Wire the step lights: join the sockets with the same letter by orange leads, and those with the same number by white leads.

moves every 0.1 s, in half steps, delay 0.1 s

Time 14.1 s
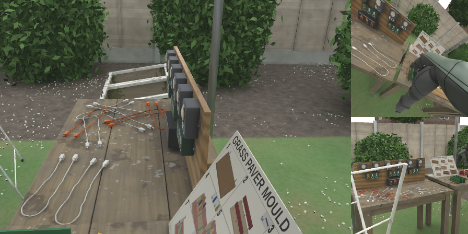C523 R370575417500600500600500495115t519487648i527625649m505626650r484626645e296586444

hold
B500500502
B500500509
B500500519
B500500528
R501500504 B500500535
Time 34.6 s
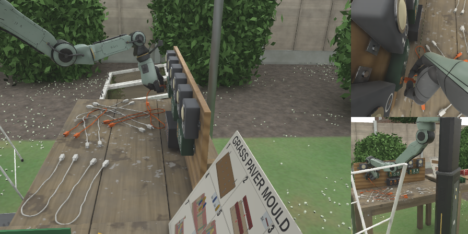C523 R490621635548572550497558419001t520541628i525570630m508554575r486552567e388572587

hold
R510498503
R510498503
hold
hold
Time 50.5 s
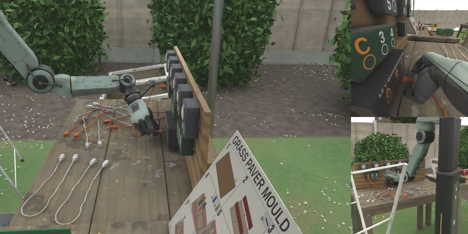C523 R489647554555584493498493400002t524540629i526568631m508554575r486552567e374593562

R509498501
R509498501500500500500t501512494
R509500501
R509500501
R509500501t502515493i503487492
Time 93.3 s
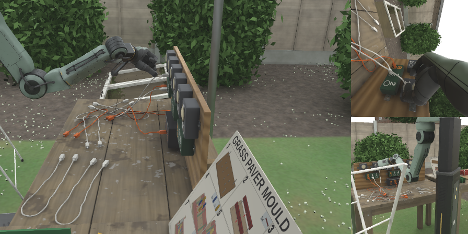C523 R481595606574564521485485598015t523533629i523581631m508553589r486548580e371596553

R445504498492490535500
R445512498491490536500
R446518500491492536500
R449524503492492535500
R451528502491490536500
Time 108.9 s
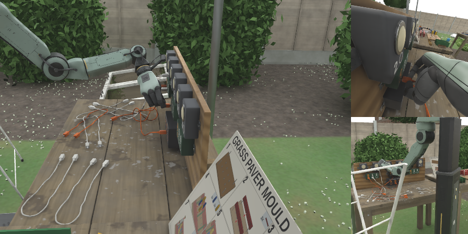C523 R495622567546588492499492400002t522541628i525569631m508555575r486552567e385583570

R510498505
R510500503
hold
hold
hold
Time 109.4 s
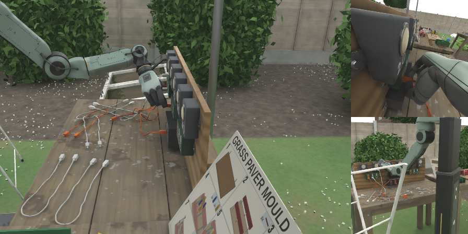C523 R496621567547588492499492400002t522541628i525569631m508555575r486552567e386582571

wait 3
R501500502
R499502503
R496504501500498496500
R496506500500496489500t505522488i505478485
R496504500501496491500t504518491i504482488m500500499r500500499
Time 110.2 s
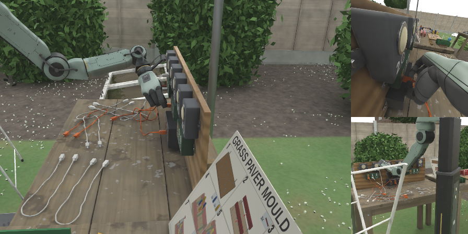C523 R496622567550586493500492400002t523540629i525569631m508555575r486552567e383585570

Rt503515493i503484490
Rt503518491i504482488m500499500
Rt503521489i504480486m500500501r500500501
Rt503520490i504481487r499500500
R502500499t502517492i503483489m500501500
R506500500t501514493i502485491
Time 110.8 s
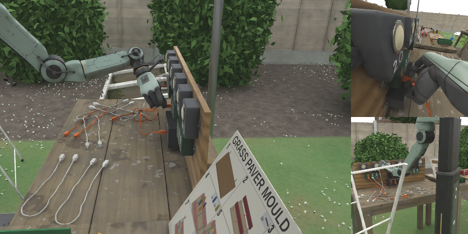C523 R496622567552585494501492400002t523540629i525569631m508554575r486552567e383585570

R509500501t502517491i503483489r501500500
R509500501t503519490i503481487m500499500r501500501
R505500502t504521489i503479485
R501500502t504523487i503477483m500499501
hold
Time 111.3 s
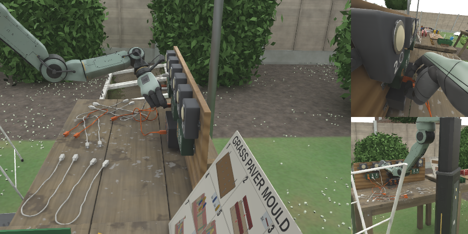C523 R496622567552585494500492400002t522541628i526569631m508554575r486552567e383585570

R498502501t505522488i504478485
hold
Rt505524487i505477484
Rt504522488i504479485
Rt504518491i504482488m500501498r500500499
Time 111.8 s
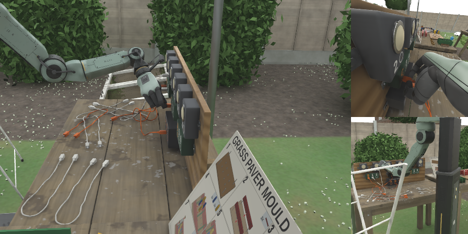C523 R496622567552585494501492400002t523540629i524569631m508554576r486552567e383585570

Rt503514493i503486491
Rt502508496i502491494
Rt501503499i501497499m500499501
Rt500499500i500500501m500499502r500500501
Ri500501500
Rt500499500i500501500
Rt500499500i500501499
Rt500497500i499504500
Rt500493500i498509500m500499504r500498504
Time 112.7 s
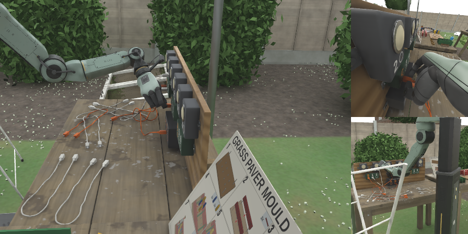C523 R496622567552585494501492400005t523538629i525571631m508554576r486552567e383585570

Rt500492501i498510500m500499507r500499506
Rt499496500i499506500m500501508r500499506
Rt499500500m500500507r500499507
Rm500500506
R498498501m500499505r500498505
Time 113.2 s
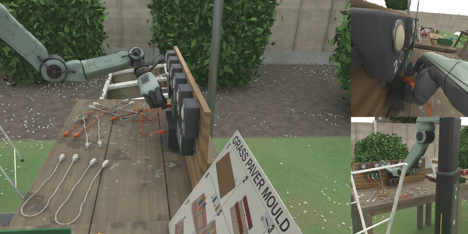C523 R496622567552585494501492400016t522532629i523580631m508553585r487550576e383585570

R488494498
R475492497r500499502
R464488497500494500500
R460486496501488502500
R464486495499478503500
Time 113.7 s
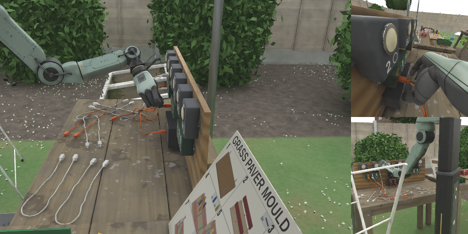C523 R490620567552586496504493400015t522533629i523580631m508553589r487548580e376591567

R470490495499468503500
R474492495501464504500
R475492497501462504500
R475490497499462503500
R474492500499464503500
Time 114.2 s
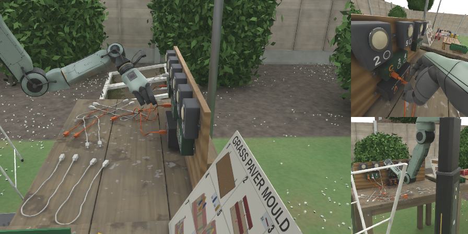C523 R482617566548587510531493405015t522533629i523580631m508553589r487548580e365598561

R474492500499464503500
R474492500499464503500
R475494501499464503500
R474494504499462503500
R474494504499464503500
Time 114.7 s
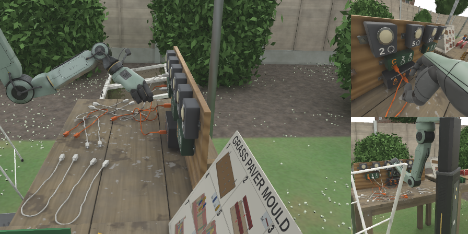C523 R474615567539589525565493425015t522533629i523580631m508553589r487548580e352604553

R474496504499464503500
R474496506499462503500
R474496506499464503500
R475498508499464503500
R476500510499462503500
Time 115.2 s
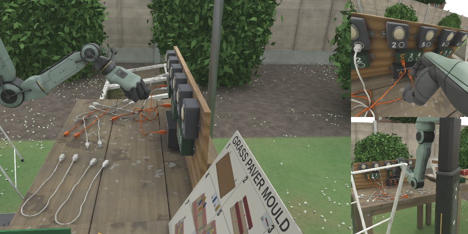C523 R466614569526590535587494452015t522533629i523580631m508553589r487548580e347605549

R477500511498464501500
R477500513498464501500
R478502515499462503500
R478502515499464503500
R479504517498464501500
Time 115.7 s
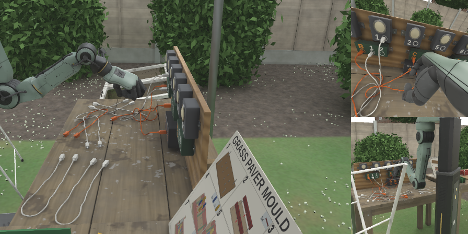C523 R459614573511591540599495486015t522533629i523580631m508553589r487548580e346605547

R481506516498462501500
R481506518496462501500
R482506520496464501500
R483508522498464501500
R483508522498464501500
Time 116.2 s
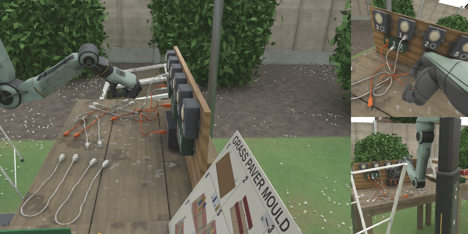C523 R453616579496592538598495521015t522533629i523580631m508553589r487548580e350604546

R485508521498464501500
R485510521497464499500
R485512523497464499500
R485510523498462501500
R487510522498462501500
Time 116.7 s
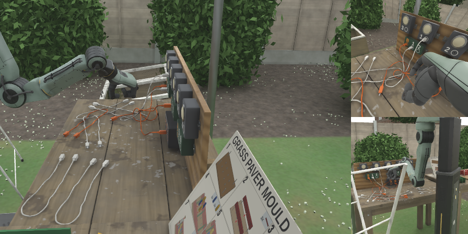C523 R449619584486593533586496550015t522533629i523580631m508553589r487548580e355603546

R488512524497464499500
R488514524497464499500
R488512524497464499500
R488512524499464498500
R490514523499464498500
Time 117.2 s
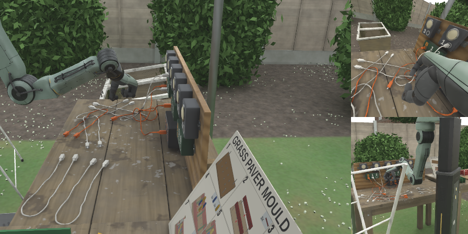C523 R444622591476594522560497580015t522533629i523580631m508553589r487548580e364600548

R490516523497464499500
R490514523497464497500
R491514525499462496500
R492514524499464498500
R490516523499464498500
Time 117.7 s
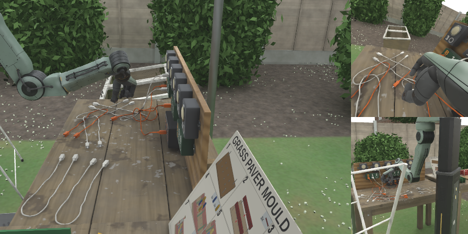C523 R441627597472595511528497596015t522533629i523580631m508553589r487548580e372595551

R492516523499464498500
R492516524499464498500
R492516523499464496500
R492518523500464496500
R492518523501464497500
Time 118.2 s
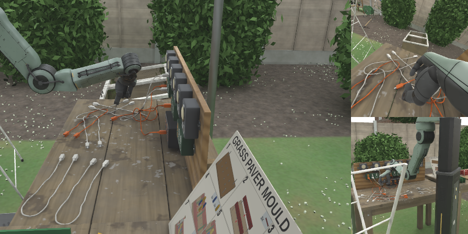C523 R439631602472596501497498600015t522533629i523580631m508553589r487548580e378591556

R494518522501464497500
R495518521500464496500
R494520522499464496500
R493520520499464496500
R493524520501466497500
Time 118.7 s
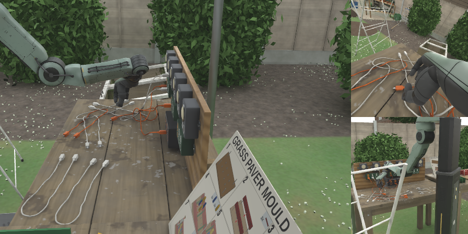C523 R437637608477597491459499591015t522533629i523580631m508553589r487548580e386584565

R494528522501470497500
R497534519501484497500
R497534514
R498520505500500500500
hold
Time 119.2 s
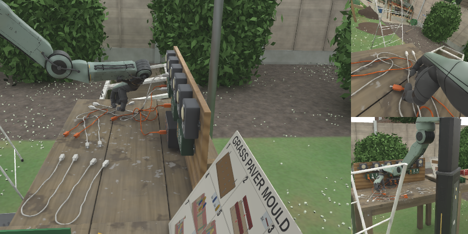C523 R436645613480597488444499583015t522533629i523580631m508553589r487548580e389580569

R500500500
hold
hold
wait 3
R498514484503490503500t500502500i500498500
R497528471507480508500t501504499i501496499r500500499
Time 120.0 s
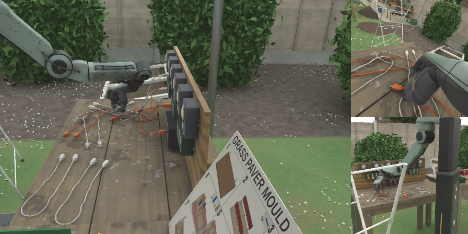C523 R436647612479597488441497581014t522533629i523580631m508553589r487548580e390580569

R498530473507482508500t500501500i500498500r500500501
R499528481507486506500t500503499i500496499r500500499
R498524490503492503500t500499500i500501500r500500501
R498518494i500501500
R499514498
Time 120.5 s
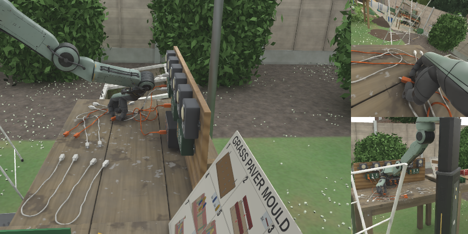C523 R435654607476597490433491574011t522535628i523578630m508553589r487548580e397573569

R500510500
R500506500
Rt499499501
Rt499499502
hold
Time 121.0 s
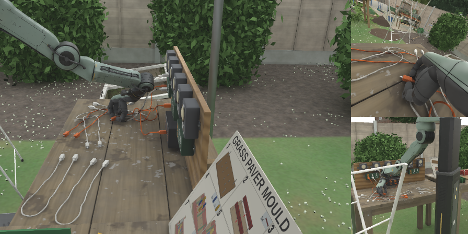C523 R435655607476597490433491574011t523536628i523578630m508553589r487548580e397572569

Rt499500502i500498500
Rt499503501i500495500
Rt499503501
R498506501t499503501i501495500
Ri501495500
Rt499502501i501495500
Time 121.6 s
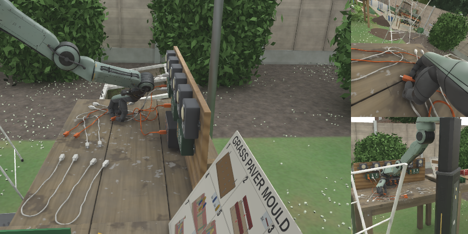C523 R436655607477597490433491574005t523538628i524573631m508553589r487548580e397572569

Ri500495500
Rt499502499i500496498r500500499
Rt501513494i503486492m500500497r500500497
Rt502523488i505478486m500500496r500500496
Rt503525487i505477485
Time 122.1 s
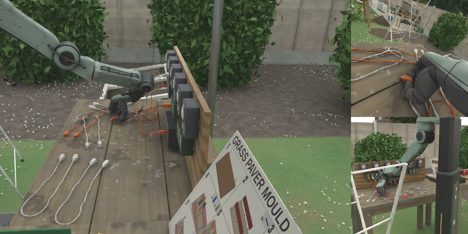C523 R436655607477597490433491574002t523539628i525569630m508553589r487548579e397572569

Rt502525487m500500496r500500496
Ri505476484m500500496
Rt502526486m500500496r500500497
Rm500500496r500501497
hold
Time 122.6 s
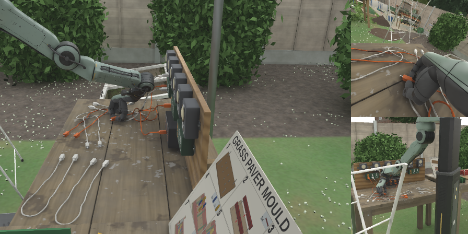C523 R436655607476597490433491574001t524540628i524568631m508553581r487549573e397572569

Ri505475483m500500496r500501497
hold
Rm500501497r500501497
hold
R496504501
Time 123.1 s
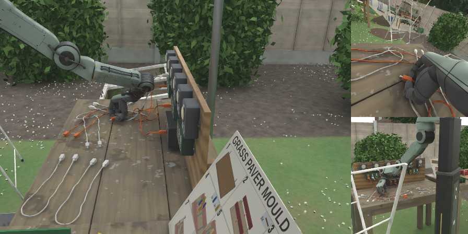C523 R436655607476597490433491574002t523540628i525568632m508553576r487550569e397572569

R492498501500506500500t503526485i505475482r500501499
R489490500498512501500
R486480497498518501500
R486476497498526501500t503524487i505477485m500501499r500501499
R484476493496530501500t502522488i504478486
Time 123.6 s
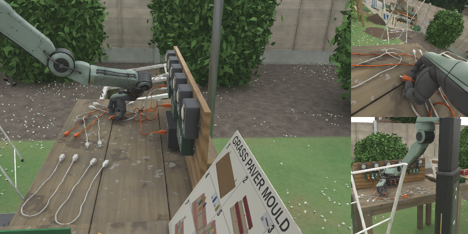C523 R434653607476597491439492579002t523540629i525568632m508554576r486551568e391580566

R484472493496534501500t503524486i505476484
R484472491496536501500t503527484i506474481
R484472487496538501500
R487472484496538501500
R489476478497538503500
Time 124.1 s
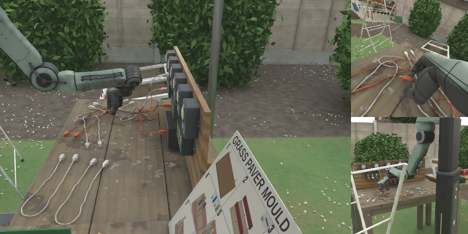C523 R429644604473596497472495596002t522540629i524568632m508555575r486552567e373594557

R490480476497538503500
R493484471497536503500
R498486467496536501500
R502488467496538501500
R502492467497538503500
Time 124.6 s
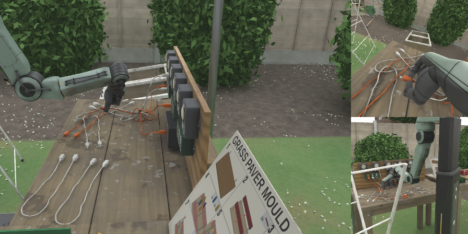C523 R428639598472596503504498600002t522540629i524568632m508555575r486552567e364599552

R503496464497536503500
R505498464497536503500
R508500465497536503500
R508500465497536503500
R510500466499536503500
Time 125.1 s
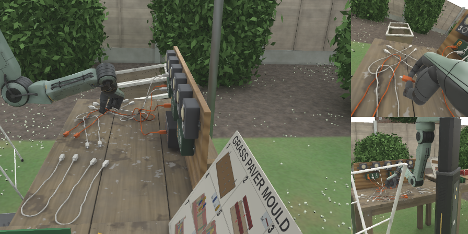C523 R429638588471595511539501592002t522540629i524568632m508555575r486552567e354603547

R511502468499536503500t504524486i505476483
R510504466497538503500t504524487i505477484
R513504467497538503500t503520490i504480487m500500499r500500499
R513504467497536503500t502516492i503484490m500500498r500501498
R514504469499536503500m500500499r500500499
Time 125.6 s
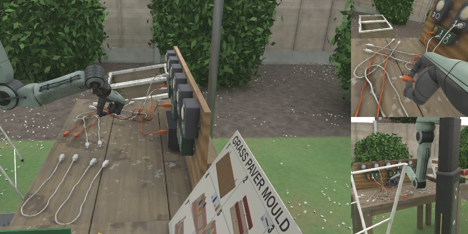C523 R432639578474594521571504570002t522540629i525568632m508555575r486552566e345606545

R514506469499536503500t502513494i502486492
R514506469500536504500m500500501r500500501
R515504468500538504500
R515506468499538503500m500499501r500500501
R516506470499536503500t502515493i503485491
